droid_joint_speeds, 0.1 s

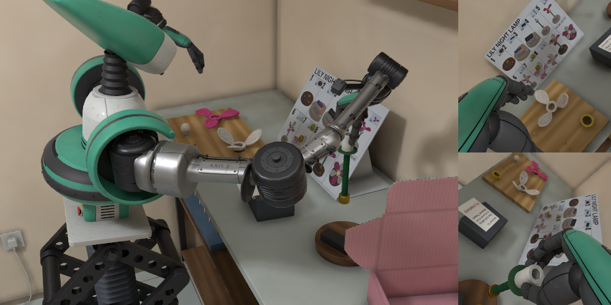R joints 98 43 -66 70 114 -94 -56, 556 -193 1090, -1 -1 -100, 2 100 -1, 19, tips 16 29 124, 24 63 126, 6 64 125, -10 43 56, -22 42 51. L joints 1 68 64 140 103 -109 23, 283 320 1137, -1 -1 -100, -96 29 0, 96, tips 15 12 123, 21 -106 124, 4 -106 125, -13 -107 122, -28 -104 102. Torso joints 232. Base. Camera -59 -1135 1649, 28 84 -47, 94 -34 -4

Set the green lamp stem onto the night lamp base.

[0.03, -0.37, 0.00, -0.81, -0.02, -0.77, -1.31, 0.95, 0.000, 0.000, 0.000, 0.000, 0.000, 0.000, 0.000, 0.000, 0.000, 0.000, 0.000, 0.000, 0.000, 0.000, 0.000, 0.00, 0.00, 0.00, 0.00, 0.00, 0.00, 0.00, 0.00, 0.000, 0.000, 0.000, 0.000, 0.000, 0.000, 0.000, 0.000, 0.000, 0.000, 0.000, 0.000, 0.000, 0.000, 0.000, 0.000, 0.000, 0.000, 0.00]
